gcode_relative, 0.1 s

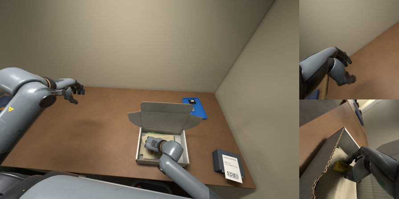R 359 31 45, 35 -1 -94, 17 98 5, 8, tips 17 29 123, 25 63 124, 6 44 67, -13 41 60. L 426 407 360, 8 1 -100, -99 -11 -8, 40, tips 17 -19 124, 26 -75 125, 6 -75 125, -15 -75 121. Base. Head 9 49. Camera 127 12 745, 65 10 -75, 15 -99 0

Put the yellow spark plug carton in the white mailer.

T1 G91 G1 X0.0 Y0.0 Z0.0 A0.0 B0.0 C0.0 S10.3
T1 M100 (thumb) -0.1 -5.0 0.0
T1 M100 (index) 0.0 5.0 0.0
T1 M100 (middle) 0.0 0.0 3.2
T1 M100 (ring) 0.0 -1.0 2.2
T2 G91 G1 X0.0 Y0.0 Z0.0 A0.0 B0.0 C0.0 S40.2
